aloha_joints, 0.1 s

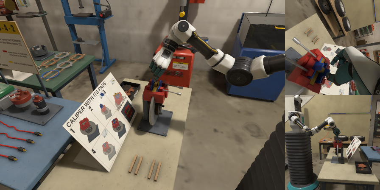R joints 48 19 77 54 -100 -85, 613 -272 1069, 41 -2 -91, 4 100 0, 14, tips 15 26 124, 15 67 125, 6 43 74, -10 40 66, -21 39 59. Torso joints 432. Base. Camera 456 411 1490, 26 -75 -60, -95 -30 -4
[0.829, 0.333, 1.351, 0.951, -1.748, -1.484, 0.15, 0.015, 0.026, 0.124, 0.015, 0.067, 0.125, 0.006, 0.043, 0.074, -0.010, 0.040, 0.066, -0.021, 0.039, 0.059, 0.432, 0.000, 0.000, 0.000]

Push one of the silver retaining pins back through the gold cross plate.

[0.833, 0.336, 1.358, 0.955, -1.756, -1.476, 0.13, 0.015, 0.029, 0.124, 0.015, 0.065, 0.125, 0.006, 0.044, 0.073, -0.010, 0.040, 0.066, -0.021, 0.039, 0.059, 0.432, 0.000, 0.000, 0.000]
